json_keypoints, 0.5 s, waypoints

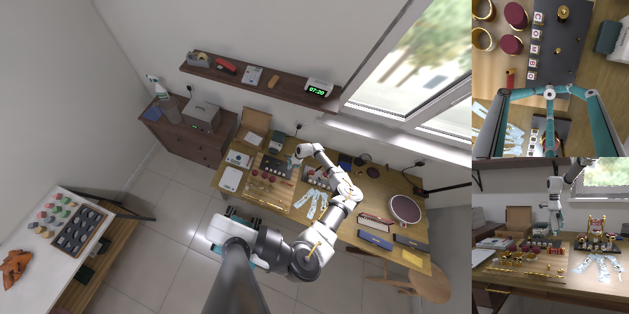R 616 -197 99, 1 0 -100, 94 -33 1, 18, tips 0 -17 198, 13 7 198, -13 7 199. Base. Camera 34 15 1257, 39 17 -91, 38 -92 -1
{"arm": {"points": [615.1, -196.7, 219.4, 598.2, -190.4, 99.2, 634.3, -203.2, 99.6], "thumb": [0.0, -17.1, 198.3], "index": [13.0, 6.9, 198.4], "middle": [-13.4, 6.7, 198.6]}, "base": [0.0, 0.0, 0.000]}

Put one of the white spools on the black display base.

{"arm": {"points": [614.7, -197.3, 175.4, 604.8, -193.4, 55.3, 627.0, -201.3, 55.5], "thumb": [0.0, 4.2, 191.0], "index": [-10.7, -9.3, 187.5], "middle": [9.0, -10.9, 187.6]}}
